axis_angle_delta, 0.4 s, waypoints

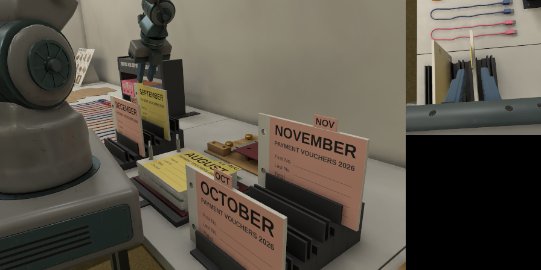R 372 440 236, -7 54 -84, 99 13 0, 24. Base. Camera 73 -509 364, 43 85 -31, 88 -47 -5

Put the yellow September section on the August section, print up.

position: 0.1 0.1 -3.8; rotation: 0.50 0.82 -0.27 0.1
base: 0.0 0.0 0.0
